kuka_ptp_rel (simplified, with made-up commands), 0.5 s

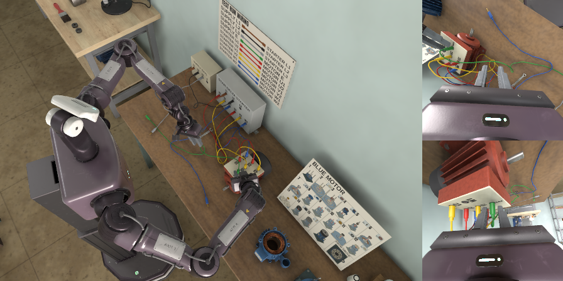R joints 61 43 -72 78 -52 20 -140, 579 -90 190, 13 75 -65, -99 17 0, 23. L joints 94 50 -98 121 -63 -7 20, 449 91 254, 23 -30 -93, -59 71 -37, 23. Torso joints 834. Base. Camera 250 -576 1520, 18 45 -87, 93 -38 0

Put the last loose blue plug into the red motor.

R: PTP_REL {A1 5.53, A2 7.26, A3 2.40, A4 11.63, A5 -8.61, A6 -3.69, A7 8.08}
L: PTP_REL {A1 0.00, A2 0.06, A3 0.02, A4 -0.01, A5 -0.04, A6 -0.01, A7 0.18}
